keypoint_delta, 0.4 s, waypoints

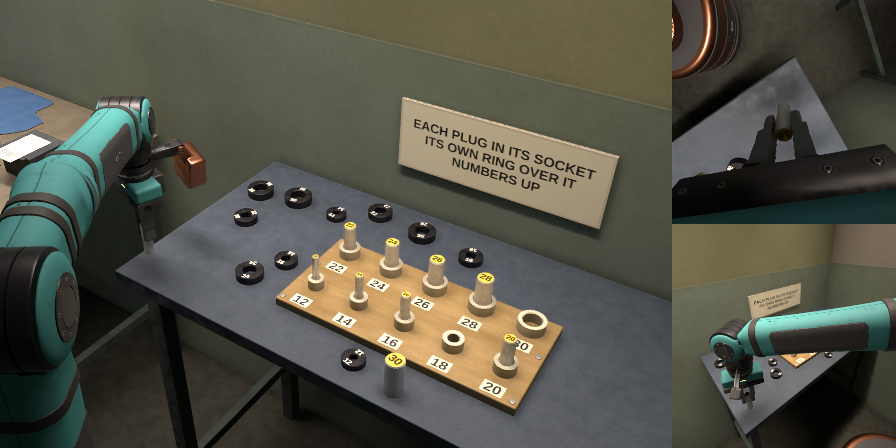R -349 763 1056, 0 100 0, -59 0 81, 19. Camera 830, 0 58 82, 100 0 0

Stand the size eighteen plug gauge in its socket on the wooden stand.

R569439470498500506504499498
